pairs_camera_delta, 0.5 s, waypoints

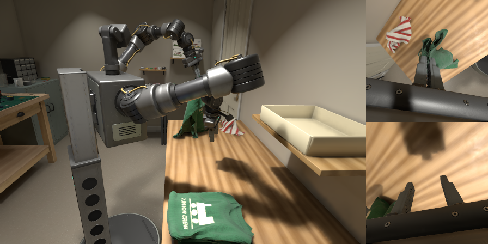R 151 66 980, 13 80 58, -41 58 -71, 50. L 89 -275 1193, 37 85 37, -76 50 -41, 4. Base. Camera 566, 2 -94 -34

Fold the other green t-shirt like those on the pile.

R: position x=+1 y=+9 z=-3 rotation rx=+2.1 ry=+1.6 rz=+0.9 | L: position x=+4 y=-7 z=-38 rotation rx=-3.3 ry=-1.2 rz=-2.8 grip=-2 | base forward=+0 left=+0 turn_left=+0.0
